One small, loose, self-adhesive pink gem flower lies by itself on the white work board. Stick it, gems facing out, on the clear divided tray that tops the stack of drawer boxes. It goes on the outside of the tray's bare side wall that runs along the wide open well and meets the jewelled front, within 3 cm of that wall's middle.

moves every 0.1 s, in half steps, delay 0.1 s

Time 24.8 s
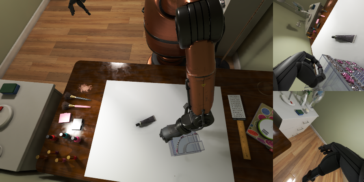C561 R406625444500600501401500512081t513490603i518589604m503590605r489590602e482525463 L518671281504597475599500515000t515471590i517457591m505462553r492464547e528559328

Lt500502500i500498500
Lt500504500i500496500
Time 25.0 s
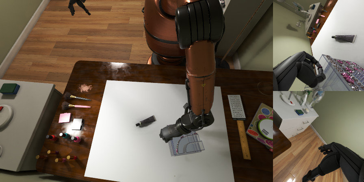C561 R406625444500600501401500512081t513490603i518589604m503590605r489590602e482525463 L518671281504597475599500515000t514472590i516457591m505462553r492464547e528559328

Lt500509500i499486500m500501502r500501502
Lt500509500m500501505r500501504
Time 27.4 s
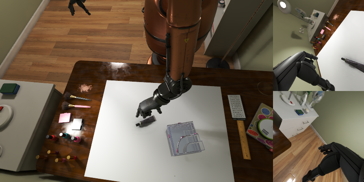C561 R406625444500600501401500512081t513490603i518589604m503590605r489590602e482524463 L497647302504597474599500515060t513510603i513411604m505463562r492467555e518529339

hold
hold
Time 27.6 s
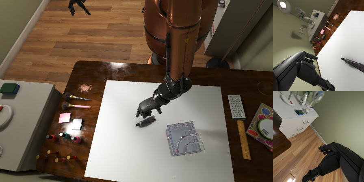C561 R406625444500600501401500512081t513490603i518589604m503590605r489590602e482524463 L497647302504597474599500515060t513510603i513411604m505463562r492467555e518529339

done
